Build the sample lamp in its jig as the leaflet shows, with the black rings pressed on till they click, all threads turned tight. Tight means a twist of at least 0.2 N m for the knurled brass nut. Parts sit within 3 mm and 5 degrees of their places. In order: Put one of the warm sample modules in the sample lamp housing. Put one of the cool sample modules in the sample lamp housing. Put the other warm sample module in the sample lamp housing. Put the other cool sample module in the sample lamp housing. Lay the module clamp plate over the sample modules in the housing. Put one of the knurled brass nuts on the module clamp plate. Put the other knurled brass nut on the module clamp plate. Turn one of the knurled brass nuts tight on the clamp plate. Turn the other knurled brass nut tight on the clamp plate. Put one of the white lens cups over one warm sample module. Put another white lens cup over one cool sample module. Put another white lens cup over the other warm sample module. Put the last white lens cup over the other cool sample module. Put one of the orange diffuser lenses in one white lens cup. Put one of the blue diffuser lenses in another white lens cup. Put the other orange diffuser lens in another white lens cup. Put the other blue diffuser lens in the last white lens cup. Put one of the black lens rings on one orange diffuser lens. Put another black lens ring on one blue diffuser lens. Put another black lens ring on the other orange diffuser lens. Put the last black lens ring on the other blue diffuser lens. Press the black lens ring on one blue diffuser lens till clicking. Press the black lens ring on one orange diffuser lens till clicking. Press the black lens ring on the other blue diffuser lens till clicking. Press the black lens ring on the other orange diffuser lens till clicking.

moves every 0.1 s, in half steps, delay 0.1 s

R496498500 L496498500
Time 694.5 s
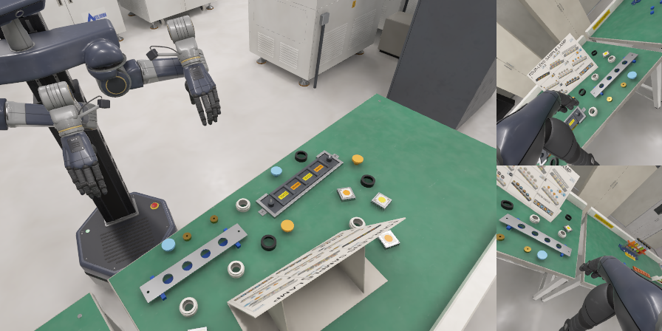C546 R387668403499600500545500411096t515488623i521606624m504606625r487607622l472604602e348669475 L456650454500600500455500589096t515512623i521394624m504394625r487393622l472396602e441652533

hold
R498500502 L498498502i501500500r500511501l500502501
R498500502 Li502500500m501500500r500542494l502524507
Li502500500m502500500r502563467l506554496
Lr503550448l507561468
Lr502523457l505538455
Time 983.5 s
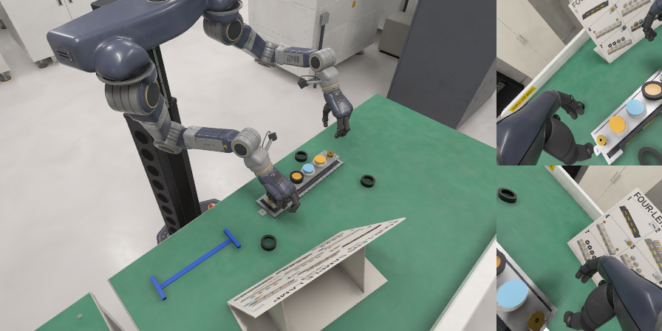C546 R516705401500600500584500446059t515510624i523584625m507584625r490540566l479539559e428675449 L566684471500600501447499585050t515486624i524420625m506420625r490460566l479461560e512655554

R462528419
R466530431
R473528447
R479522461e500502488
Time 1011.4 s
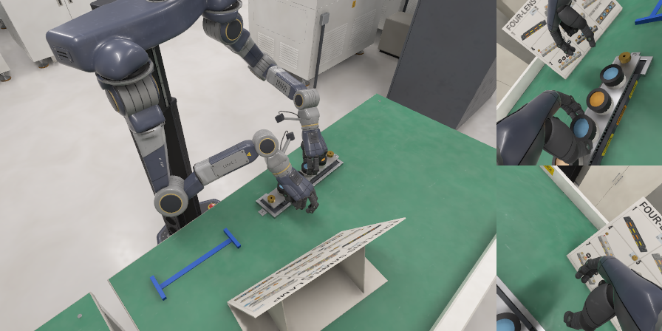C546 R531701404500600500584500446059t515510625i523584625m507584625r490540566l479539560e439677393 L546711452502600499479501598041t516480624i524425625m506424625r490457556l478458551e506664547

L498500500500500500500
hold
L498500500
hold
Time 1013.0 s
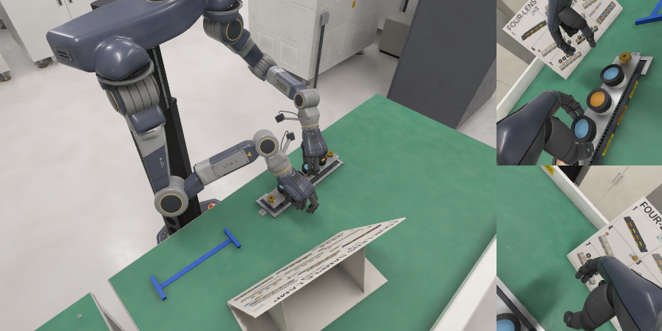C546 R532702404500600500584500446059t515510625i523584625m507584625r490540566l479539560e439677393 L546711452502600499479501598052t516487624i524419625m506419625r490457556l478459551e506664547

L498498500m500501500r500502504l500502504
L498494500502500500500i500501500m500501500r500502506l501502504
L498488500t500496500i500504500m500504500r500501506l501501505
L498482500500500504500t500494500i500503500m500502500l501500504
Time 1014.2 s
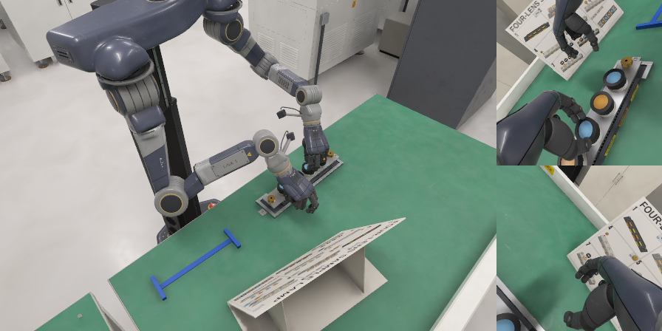C546 R532702404500600500584500446059t515510625i523584625m507584625r490540566l479539560e439677393 L546707452500600500479500598024t515474625i524435626m506435626r490460566l478461559e508663547

Lt502481495i499507497m500507497r500499498l501500498
Lt500497499i499504499m500503499r500499500l500501500
Lt501489496i499509498m500508498r500499499l500500499
Lt501484493i498511497m499510496r500500497l500500498
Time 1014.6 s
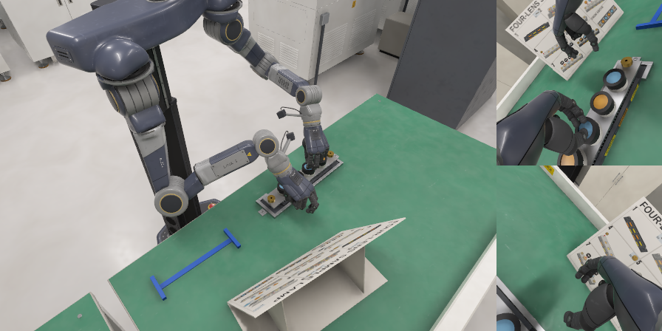C546 R532702404500600500584500446059t515510625i523584625m507584625r490540566l479539560e439677393 L546707452500600500479500598007t516463622i523441624m506440624r490459565l479461559e508663547

L498500500t500501501i500499501m500499501r500500501l500500501
L498506500t500498500i500500501m500501500r500500499l500500499
L498512500t499514505i501493502m501493504r500500502l500500502
L498514500i501495501r500500502
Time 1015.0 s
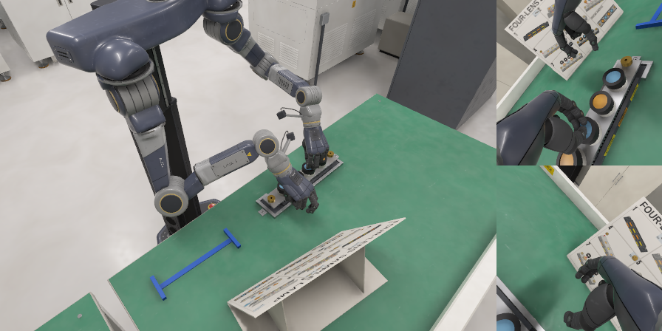C546 R532702404500600500584500446059t515510625i523584625m507584625r490540566l479539560e439677393 L546709452500600500479500598001t516459622i523443624m506442623r490460564l478461558e508664547

L498514500t499510503i501495501r500500502
L496516500t499507502i501494502m500494502
L496520502t499508502i501493502
Lt500509502i502492502m500492503
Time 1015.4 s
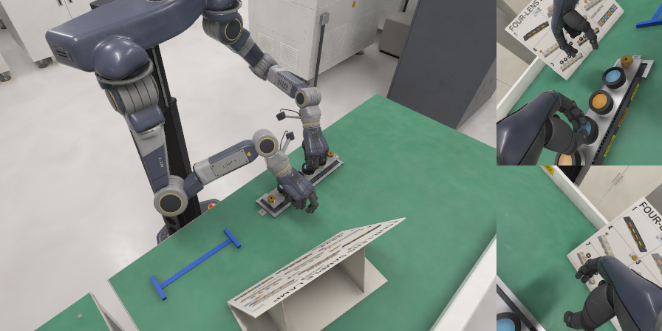C546 R531701404500600500584500446059t515510625i523584625m507584625r490540566l479539560e439677393 L546709452500600499479501598005t515462623i523443624m506442623r490460566l478461559e507664547

L498514502t500511502i502491502m500491503
L498500500t500512503i502490503m500491504
L498486500t500513503i502489503m500490504
L496486500t500514503i502489503m500491504
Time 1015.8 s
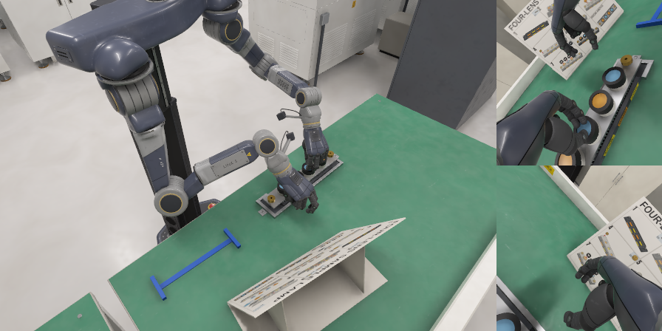C546 R532702404500600500584500446059t515510625i523584625m507584625r490540566l479539560e439677393 L546708452500600500479500598017t515468625i524437626m506436626r490460566l478461559e508664547

Lt500506501i501496501m500497501
Lt500497499i499504499m500504499
Lt500494499i499506498m500505498
L496496498t500495499
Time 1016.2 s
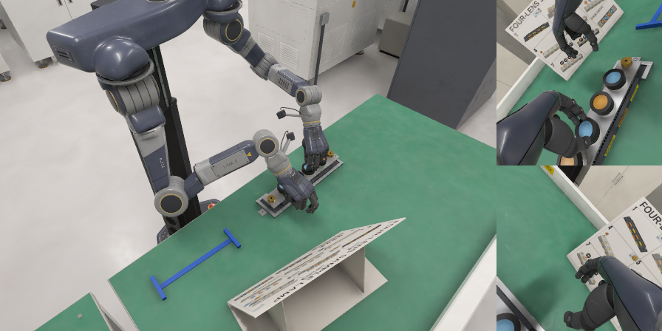C546 R532701404500600500584500446059t515510625i523584625m507584625r490540566l479539560e439677393 L546707452500600500479500598021t515472625i524436626m506436626r490460566l478461559e508663547

L486492488
L473488477t500498500
L461490465t500499500
L455496461
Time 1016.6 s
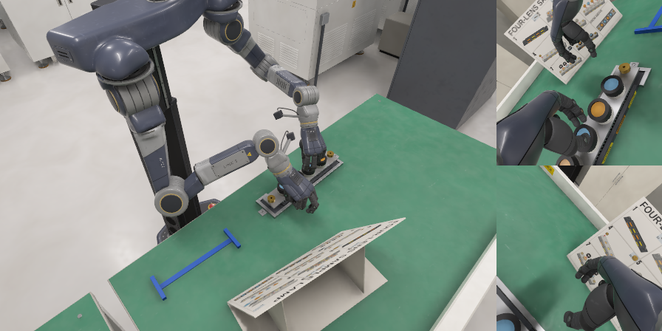C546 R532702404500600500584500446059t515510625i523584625m507584625r490540566l479539560e439677393 L541706448500600500479500598016t515469625i524438625m506437625r490460566l478461559e508665544

L457504465
L467510473
L482514487
L494516496
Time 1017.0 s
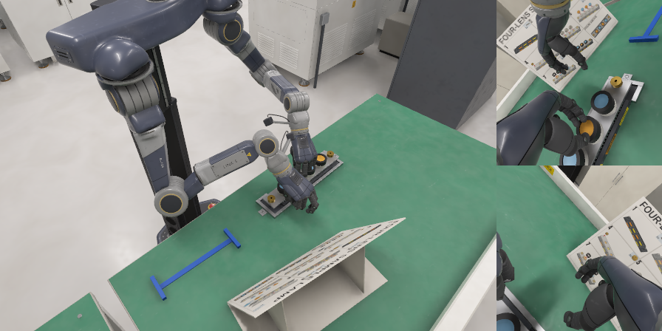C546 R532702404500600500584500446059t515510625i523584625m507584625r490540566l479539560e439677393 L534708442500600500479500598016t515469625i524438625m506437625r490460566l478461559e507668540

L500514500
L500518502e502498502
L500522502
L500524502
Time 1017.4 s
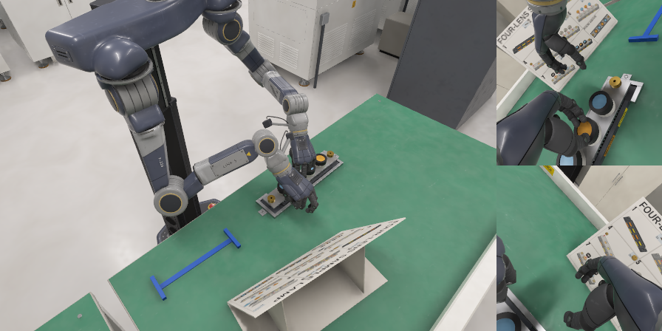C546 R531701404500600500584500446059t515510625i523584625m507584625r490540566l479539560e439677393 L534708442500600499479501598016t515469624i524438625m506437625r490460566l478461559e507667541

hold
L500522502
L500506502i500500501
L500494502
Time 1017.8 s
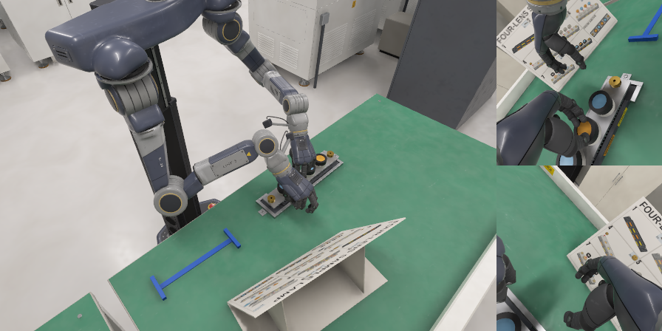C546 R531702404500600500584500446059t515510625i523584625m507584625r490540566l479539560e439677393 L534708442500600500479500598016t515468624i524437625m506437625r490460566l478461559e508667540

L500492500
L498492502
hold
hold
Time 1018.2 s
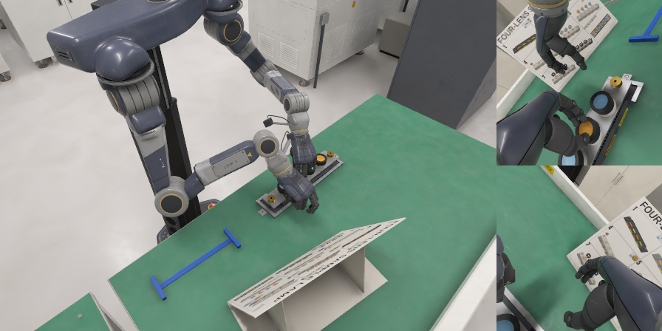C546 R532701404500600500584500446059t515510625i523584625m507584625r490540566l479539560e439677393 L534707442500600500479500598016t515469625i524438626m506437625r490460566l478461559e508667541

R490500484 L488492488i500500499
R483500468 L475486477
R477500459 L461490465
R473498453 L453496459
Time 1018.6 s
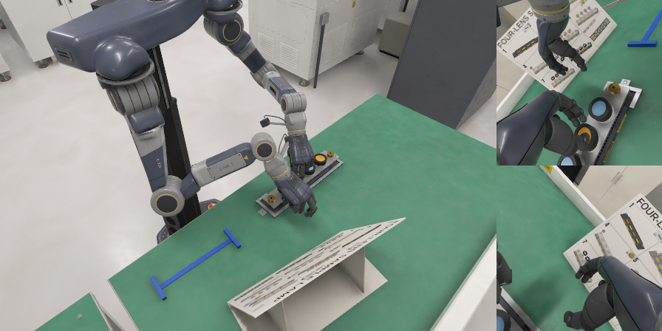C546 R529702398500600500584500446059t515510625i523584625m507584625r490540566l479539560e435678394 L530705437500600500479500598016t515469625i524438625m506437625r490460566l478461559e508669537

R475498457 L457504463
R479500467 L467510473
R487500480 L482514487
L494514496
